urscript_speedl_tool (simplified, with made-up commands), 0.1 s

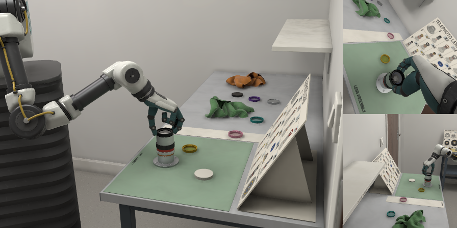R -37 491 1193, 0 100 1, 96 0 27, 47, tips 14 15 124, 24 77 126, 6 77 125, -10 41 57, -22 42 51. Base. Camera 604, -1 34 94, 100 3 0

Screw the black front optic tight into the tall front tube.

speedl(in_tool([0.000, 0.000, 0.000, 0.00, 0.01, 1.90]), a=5)
rq_move(171)
set_thumb([0.010, 0.000, 0.000])
set_index([0.000, 0.000, 0.000])
set_middle([0.000, 0.000, 0.000])
set_ring([0.004, 0.017, -0.009])
set_little([0.000, 0.000, 0.000])
set_base([0.000, 0.000, 0.00])
